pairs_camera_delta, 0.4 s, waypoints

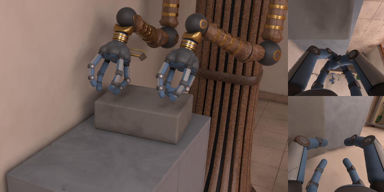R -145 -36 1482, -28 95 -15, -81 -32 -49, 70, tips 0 -44 179, 45 -1 178, -1 45 178, -54 0 180. L 94 0 1412, -34 93 -12, 84 36 40, 4, tips 0 -10 151, 8 2 164, -6 -34 181, -31 -6 181. Camera 722, 3 -92 -38

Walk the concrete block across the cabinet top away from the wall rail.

R: position x=+18 y=-62 z=-5 rotation rx=-5.4 ry=-1.2 rz=+2.8 grip=+56 thumb thumb_x=+0 thumb_y=-31 thumb_z=+1 index index_x=+30 index_y=+1 index_z=+1 middle middle_x=+1 middle_y=+30 middle_z=+1 ring ring_x=-21 ring_y=+0 ring_z=-1 | L: position x=+25 y=-60 z=-8 rotation rx=-5.1 ry=-1.2 rz=+3.0 grip=+74 thumb thumb_x=+0 thumb_y=+60 thumb_z=+28 index index_x=+55 index_y=-2 index_z=+15 middle middle_x=+6 middle_y=-21 middle_z=-2 ring ring_x=-23 ring_y=+5 ring_z=-2
